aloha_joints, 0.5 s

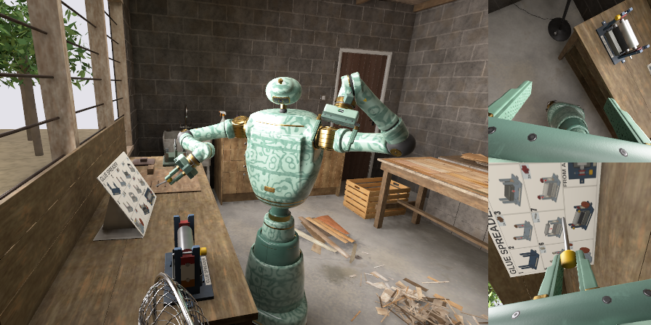R joints 70 60 -78 128 67 -125 49, 492 -339 189, 63 -47 -62, -53 32 -78, 20. L joints 103 71 -47 120 -132 143 1, 378 329 442, 40 -13 -91, 5 -99 16, 110. Torso joints 369. Base. Camera 1305 569 616, -81 -51 -27, -54 84 4
[1.794, 1.239, -0.821, 2.089, -2.303, 2.499, 0.011, 1.00, 1.229, 1.043, -1.364, 2.237, 1.171, -2.185, 0.861, 0.18, 0.369, 0.000, 0.000, 0.000]

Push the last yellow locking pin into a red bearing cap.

[1.792, 1.240, -0.819, 2.089, -2.302, 2.498, 0.012, 1.00, 1.267, 0.630, -1.482, 2.079, 1.288, -2.526, 0.881, 0.00, 0.369, 0.000, 0.000, 0.000]
